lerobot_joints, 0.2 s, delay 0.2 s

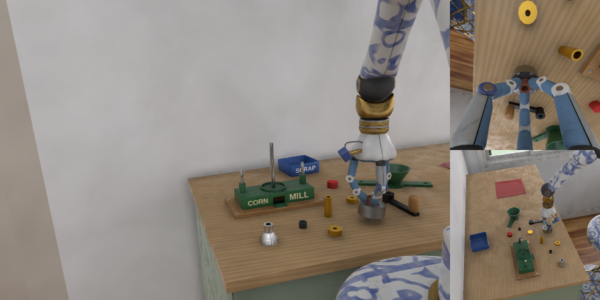R joints 3 22 -11 119 7 40 -7, 444 -81 60, 0 1 -100, 98 -19 0, 14, tips 0 -15 146, 12 8 146, -13 7 145. Torso joints 577. Base. Camera -213 364 369, 96 -17 -23, -19 -98 -8
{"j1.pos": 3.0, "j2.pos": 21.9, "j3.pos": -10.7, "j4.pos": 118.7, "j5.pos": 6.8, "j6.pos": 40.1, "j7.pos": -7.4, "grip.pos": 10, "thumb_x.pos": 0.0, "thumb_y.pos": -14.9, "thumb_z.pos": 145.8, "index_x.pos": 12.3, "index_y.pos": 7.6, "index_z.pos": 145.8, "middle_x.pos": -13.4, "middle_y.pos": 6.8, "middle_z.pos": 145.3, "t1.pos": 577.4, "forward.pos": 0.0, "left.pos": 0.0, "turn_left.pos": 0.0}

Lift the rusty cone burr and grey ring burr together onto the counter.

{"j1.pos": 2.6, "j2.pos": 23.9, "j3.pos": -11.6, "j4.pos": 120.3, "j5.pos": 7.8, "j6.pos": 36.4, "j7.pos": -3.7, "grip.pos": 0, "thumb_x.pos": 0.0, "thumb_y.pos": -2.0, "thumb_z.pos": 139.3, "index_x.pos": -4.5, "index_y.pos": -2.7, "index_z.pos": 135.4, "middle_x.pos": 1.9, "middle_y.pos": -1.8, "middle_z.pos": 136.3, "t1.pos": 577.6, "forward.pos": 0.0, "left.pos": 0.1, "turn_left.pos": 0.0}
